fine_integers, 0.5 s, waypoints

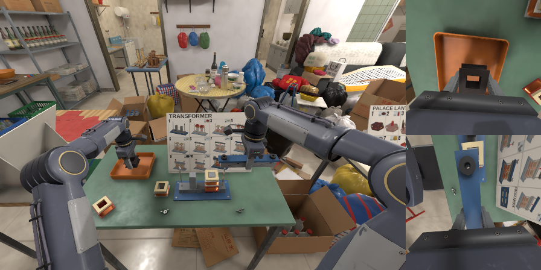R 471 -172 193, 0 0 -100, 100 1 0, 32. L 608 348 54, 0 0 -100, -100 -1 0, 57. Base. Camera 62 -1 627, 80 -1 -60, -1 -100 0
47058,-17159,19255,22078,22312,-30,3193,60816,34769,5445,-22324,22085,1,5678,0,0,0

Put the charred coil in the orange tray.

47000,-17199,19746,21944,22436,-1,1946,60778,34797,1999,-22341,22078,69,4487,-12,13,3
